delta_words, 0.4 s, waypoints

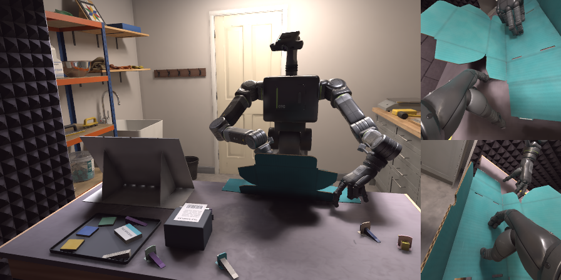R 275 497 1140, 0 100 -1, 80 -1 -59, 58, tips 15 10 124, 24 83 125, 7 83 125, -10 40 66, -21 39 59. L 486 487 964, 1 100 1, 99 -1 14, 96, tips 15 12 123, 24 -104 125, 6 -106 125, -10 -40 66, -21 -39 60. Base. Camera 1414, -1 24 97, 100 4 0

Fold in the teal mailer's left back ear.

R left 1 down 15 away 4 tipaway 1 open 1t508500501i500500501m499501501r500500500l500500499 L right 8 up 3 away 47 ccw 3t501500500i500498500m500500501r500500500l501500500
